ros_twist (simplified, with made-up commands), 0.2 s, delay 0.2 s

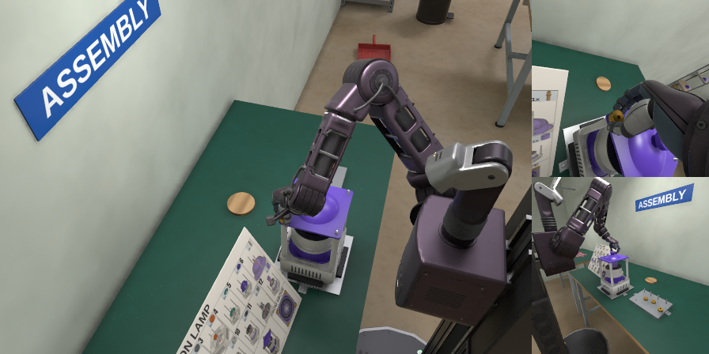R 413 -66 255, 0 0 -100, 64 -77 0, 21, tips 13 21 105, 20 54 105, 5 55 105, -8 34 48, -18 34 44. Base. Camera 220 554 1124, 24 -63 -74, -95 -32 -3

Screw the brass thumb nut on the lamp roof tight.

twist: {linear: {x: -0.005, y: 0.002, z: 0.000}, angular: {x: 0.01, y: 0.02, z: 2.09}}
gripper: {position: 0.032}
thumb: {thumb_x: -0.003, thumb_y: -0.005, thumb_z: -0.003}
index: {index_x: 0.000, index_y: 0.000, index_z: 0.000}
middle: {middle_x: 0.000, middle_y: 0.000, middle_z: 0.000}
ring: {ring_x: 0.000, ring_y: 0.002, ring_z: 0.017}
little: {little_x: 0.004, little_y: -0.005, little_z: 0.011}
cmd_vel: {linear: {x: 0.000, y: 0.000}, angular: {z: 0.00}}
